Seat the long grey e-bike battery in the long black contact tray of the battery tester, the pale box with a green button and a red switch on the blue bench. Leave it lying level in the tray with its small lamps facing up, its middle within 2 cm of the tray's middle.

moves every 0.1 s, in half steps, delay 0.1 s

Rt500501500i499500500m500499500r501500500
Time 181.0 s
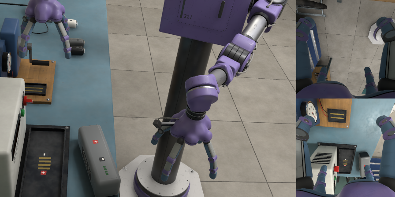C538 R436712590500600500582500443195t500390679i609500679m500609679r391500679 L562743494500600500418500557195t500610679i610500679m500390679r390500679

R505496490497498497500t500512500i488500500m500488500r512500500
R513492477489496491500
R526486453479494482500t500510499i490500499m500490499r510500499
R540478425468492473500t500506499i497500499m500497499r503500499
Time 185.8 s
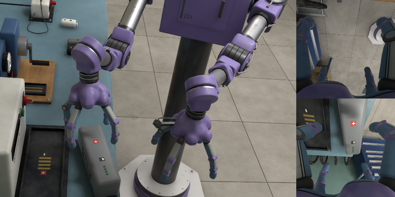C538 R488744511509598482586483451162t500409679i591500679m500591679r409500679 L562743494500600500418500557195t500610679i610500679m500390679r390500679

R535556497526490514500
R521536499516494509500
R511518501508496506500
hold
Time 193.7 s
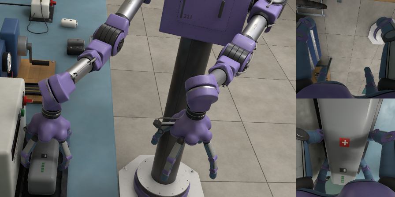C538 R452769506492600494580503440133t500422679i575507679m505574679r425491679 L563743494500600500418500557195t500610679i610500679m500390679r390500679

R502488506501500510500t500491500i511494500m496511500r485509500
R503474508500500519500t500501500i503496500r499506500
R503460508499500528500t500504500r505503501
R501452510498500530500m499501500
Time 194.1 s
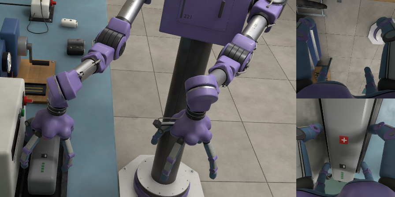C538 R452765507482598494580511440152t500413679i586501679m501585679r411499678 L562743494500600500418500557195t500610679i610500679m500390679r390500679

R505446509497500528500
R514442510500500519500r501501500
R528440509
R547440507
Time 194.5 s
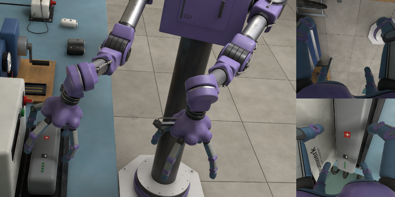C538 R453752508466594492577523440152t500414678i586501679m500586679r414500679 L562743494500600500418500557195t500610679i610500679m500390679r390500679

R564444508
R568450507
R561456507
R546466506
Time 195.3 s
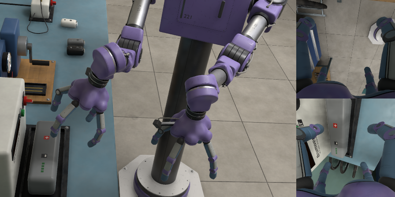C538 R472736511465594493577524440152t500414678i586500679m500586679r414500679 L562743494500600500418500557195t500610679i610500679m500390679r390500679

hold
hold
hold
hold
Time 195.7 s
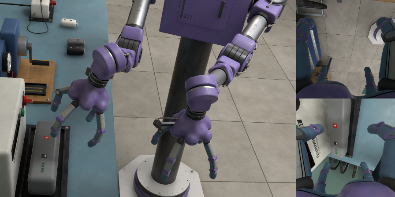C538 R472736511466594493577524440152t500414678i586500679m500586679r414500679 L562743494500600500418500557195t500610679i610500679m500390679r390500679

hold
hold
hold
hold
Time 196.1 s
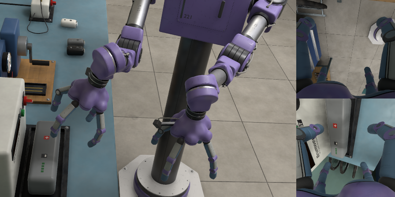C538 R472736511466594493577524440152t500414678i586500679m500586679r414500679 L562743494500600500418500557195t500610679i610500679m500390679r390500679

done
